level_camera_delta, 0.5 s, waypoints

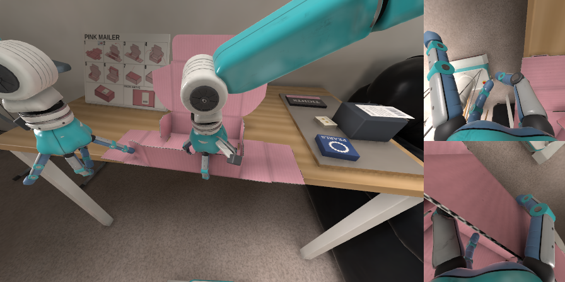R -5 281 270, 4 97 22, -99 0 17, 96, tips 0 -52 123, 54 0 123, 0 57 123, -52 0 123. L -295 264 220, -6 100 -1, -52 -2 85, 9, tips 0 11 123, 95 0 110, 0 -11 123, -96 0 109. Base. Head 2 40. Camera 1036, 0 64 77, 100 0 0

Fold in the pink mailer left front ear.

R503509500499500498499t500498501i498500500m500498500r499500500 L566490542476523510501i502500498m500499500r499500499 B500500500
